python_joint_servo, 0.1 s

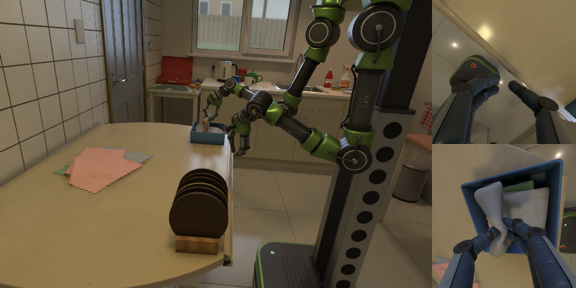R joints 35 12 96 27 -62 147, 570 -490 904, 22 -2 -97, -97 7 -22, 0, tips 0 -11 145, 12 5 147, -12 5 147. L joints -15 -11 128 27 -77 147, 421 64 934, 8 -11 -99, 61 -78 13, 14, tips 0 16 145, 12 -15 147, -12 -15 147. Torso joints 656. Base. Camera 471 1049 1342, 3 -93 -36, -100 -6 6
right.servo_j([0.611, 0.207, 1.672, 0.479, -1.080, 2.557])
right.gripper.move(0.000)
right.move_thumb(0.000, -0.011, 0.145)
right.move_index(0.012, 0.005, 0.147)
right.move_middle(-0.012, 0.005, 0.147)
left.servo_j([-0.268, -0.187, 2.235, 0.475, -1.352, 2.563])
left.gripper.move(0.014)
left.move_thumb(0.000, 0.016, 0.145)
left.move_index(0.012, -0.015, 0.147)
left.move_middle(-0.012, -0.015, 0.147)
torso.move(0.656)
base.move(0.000, 0.000, 0.000)

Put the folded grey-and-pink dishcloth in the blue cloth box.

right.servo_j([0.614, 0.188, 1.680, 0.463, -1.060, 2.575])
right.move_thumb(0.000, 0.015, 0.131)
right.move_index(0.012, -0.017, 0.135)
right.move_middle(-0.012, -0.015, 0.136)
